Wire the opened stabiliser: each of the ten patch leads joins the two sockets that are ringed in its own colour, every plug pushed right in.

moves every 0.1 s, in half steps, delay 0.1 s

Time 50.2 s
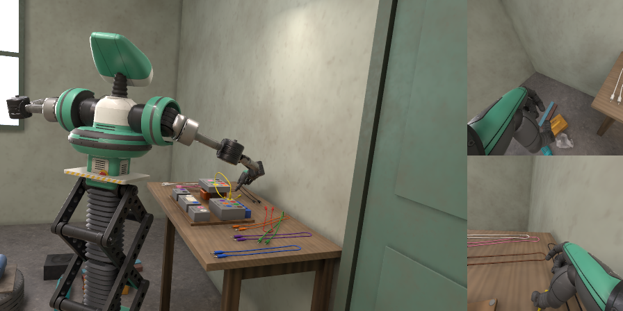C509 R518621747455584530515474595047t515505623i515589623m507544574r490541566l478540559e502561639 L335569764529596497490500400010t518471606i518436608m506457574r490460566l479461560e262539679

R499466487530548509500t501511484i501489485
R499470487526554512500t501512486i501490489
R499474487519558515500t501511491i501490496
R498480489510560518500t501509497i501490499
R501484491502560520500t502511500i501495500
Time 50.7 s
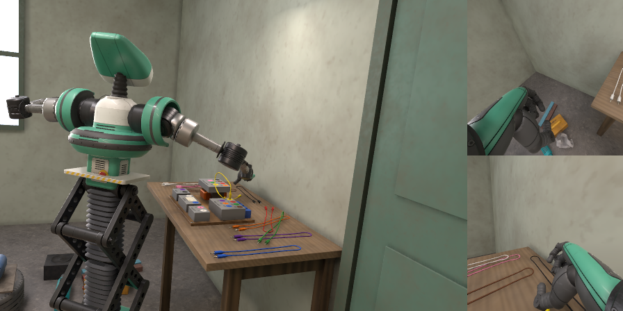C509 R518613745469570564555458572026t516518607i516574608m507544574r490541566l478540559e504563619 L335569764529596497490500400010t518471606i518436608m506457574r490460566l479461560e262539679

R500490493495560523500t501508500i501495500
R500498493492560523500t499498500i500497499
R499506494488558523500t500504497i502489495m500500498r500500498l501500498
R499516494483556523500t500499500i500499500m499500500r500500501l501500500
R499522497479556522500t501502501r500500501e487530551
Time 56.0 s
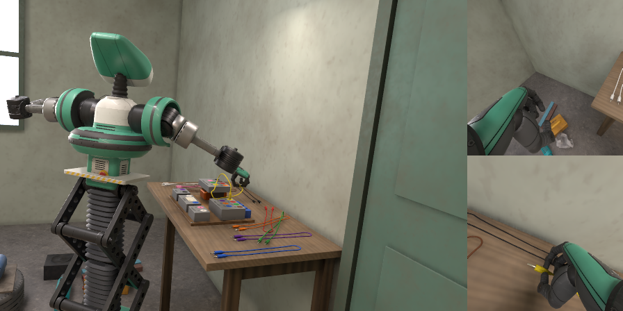C509 R520620727499599514597498523000t518536605i523556607m506545562r490542556l478542551e501568631 L335569764529596497490500400010t518471606i518436608m506457574r490460566l479461560e262539679

R497448448498436492500t504518489i500483488
R497448448501436491500t504520487i503481486
R498448447503438488500t504523485i504479484
R498446447507438485500
R495446447509438482500t504522486
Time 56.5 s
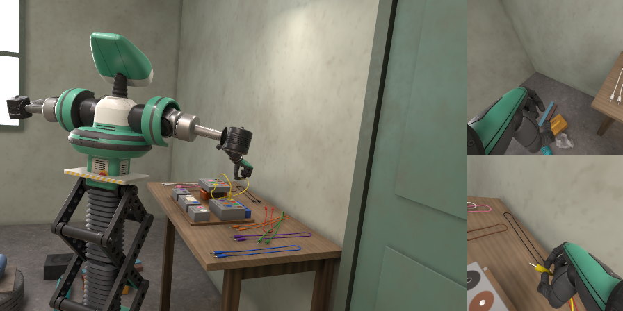C509 R519607714502599513568489572000t518536605i519556607m506545562r490543556l478542551e508545608 L335569764529596497490500400010t518471606i518436608m506457574r490460566l479461560e262539679

R495448447511440479500e473376438
R496448446514442478500
R496448446517444477500
R489452446516444475500
R482458446518444471500
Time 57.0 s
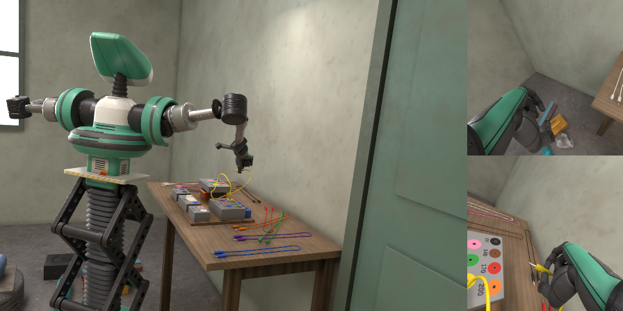C509 R518593700512595528519470594000t518536605i519556607m506545562r490543556l478542551e501515592 L335569764529596497490500400010t518471606i518436608m506457574r490460566l479461560e262539679

R471464449519448470500
R460470451521450466500
R452476453521450463500
R447480457520452461500
R445484463521454459500
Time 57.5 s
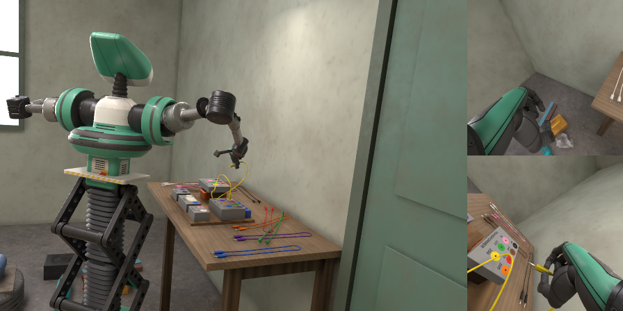C509 R509584688522582552465457583000t518536605i519556607m506545562r490543556l478542551e489514575 L335569764529596497490500400010t518471606i518436608m506457574r490460566l479461560e262539679

R447488471522456457500
R453498489521460456500
R459508509520462453500
R465520532519462451500t503520487i504480486
R470528547518464450500t503517490i504484489r500500499
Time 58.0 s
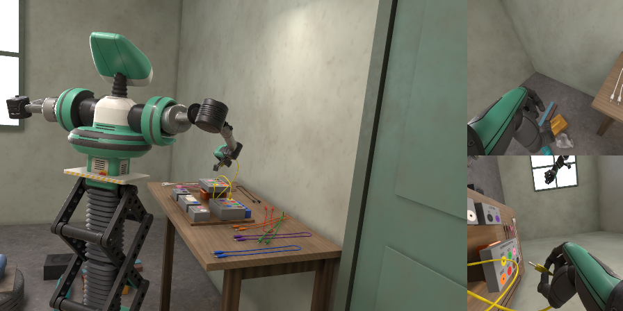C509 R496582686528559576423466555000t518536605i519556607m506545562r490543556l478542551e482521566 L335569764529596497490500400010t518471606i518436608m506457574r490460566l479461560e262539679

R471534553517468451500t502516491i503484490
R476538549513474456500t502512494i502488493m500501499r500501499l500501499
R481540538510480466500
R487538525507488478500t502514492i502485490
R491530514503494488500t503517490i501483488m500500501
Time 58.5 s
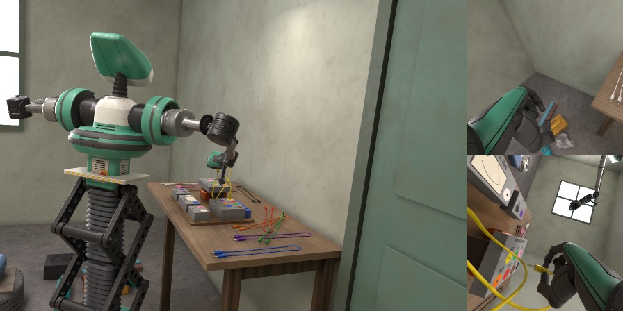C509 R490591698526538589405494531000t518536605i522556608m506546562r490544555l478543550e492533574 L335569764529596497490500400010t518471606i518436608m506457574r490460566l479461560e262539679

R497522505500498496500t502513493i500486491m501500500
Rt502509496i501490494
R500504500
Rm500500501
hold
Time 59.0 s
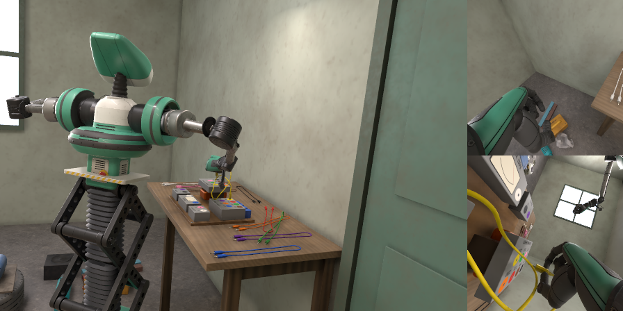C509 R489595699526536589404496529000t518536605i520556608m507546562r490544555l478543550e495536577 L335569764529596497490500400010t518471606i518436608m506457574r490460566l479461560e262539679

hold
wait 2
R500506500500512500500
R500516500501522498500
R499520502501528498500
R497520501500526500500
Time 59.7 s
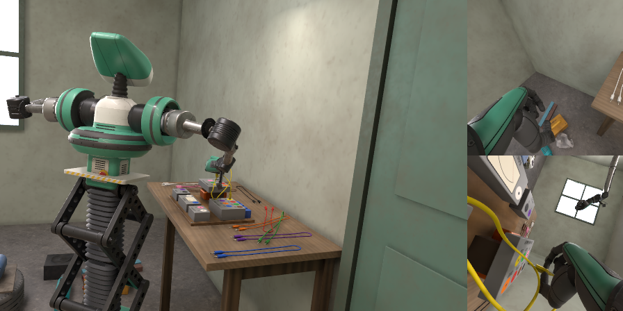C509 R490596699533536587407497537000t518536605i520556608m507546563r490544555l478543550e493538575 L335569764529596497490500400010t518471606i518436608m506457574r490460566l479461560e262539679

R497518501500516500500t501511495i501488494m500499500r500499500l501499501
R497518501
R500516500
R500512500t501512495i502488493
R500508500t501512494
